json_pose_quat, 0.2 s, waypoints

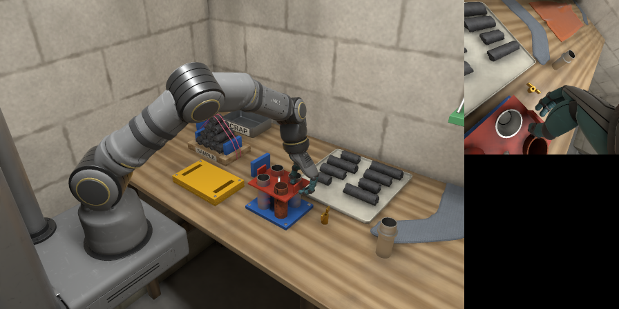R 502 -168 112, -1 39 -92, 0 -92 -39, 23, tips 12 22 105, 20 58 105, 5 56 105. Base. Camera -212 -664 734, 59 62 -51, 69 -72 -6
{"arm": {"position": [0.502, -0.168, 0.112], "rotation": [0.199, -0.980, 0.000, 0.003], "gripper": 0.023, "thumb": [0.012, 0.022, 0.105], "index": [0.020, 0.058, 0.105], "middle": [0.005, 0.056, 0.105]}, "base": [0.000, 0.000, 0.000]}

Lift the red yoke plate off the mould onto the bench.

{"arm": {"position": [0.502, -0.168, 0.108], "rotation": [0.200, -0.980, -0.001, 0.000], "gripper": 0.015, "thumb": [0.012, 0.025, 0.105], "index": [0.020, 0.054, 0.105], "middle": [0.005, 0.051, 0.105]}}
